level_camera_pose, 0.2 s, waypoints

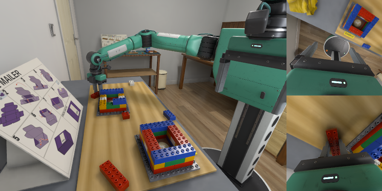R -265 363 804, 0 100 0, 87 0 -49, 30. L 229 129 289, 0 100 0, -51 0 86, 110. Base. Camera 389, 1 42 91, 100 -3 0
R434591451500600500587500451030 L557532322500600500449500586110 B500500500

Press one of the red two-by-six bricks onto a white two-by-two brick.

R434591451501600500587500450000
